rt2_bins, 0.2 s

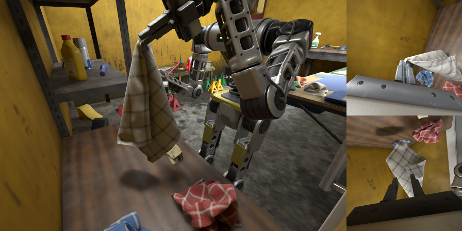R 456 -21 1027, 54 82 -21, -83 55 1, 33. L 528 142 1256, 84 -21 -50, -52 -6 -85, 2. Base. Camera 686 518 1269, -45 -76 -46, -85 52 -2

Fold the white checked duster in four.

0 133 129 128 130 126 142 179 128 128 128 128 128 128 248 128 128 128
